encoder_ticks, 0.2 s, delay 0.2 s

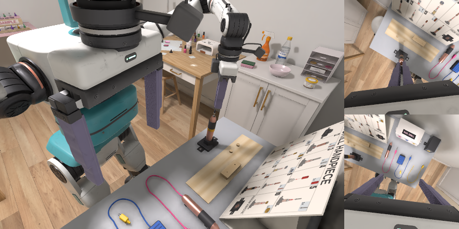R joints 148 40 -117 98 -47 98 -129, 388 -208 356, 0 0 -100, 0 -100 0, 128. L joints 131 45 -119 110 116 -83 81, 414 211 210, 1 0 -100, 42 -91 0, 8. Torso joints 327. Base. Camera 556 -362 588, -39 69 -61, 85 52 4
3726,2506,719,3167,1512,3169,580,128,3536,2563,696,3302,3372,1105,2969,8,327,0,0,2048

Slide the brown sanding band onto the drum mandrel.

3727,2505,719,3167,1512,3168,580,128,3534,2562,693,3304,3369,1106,2975,7,327,0,0,2048
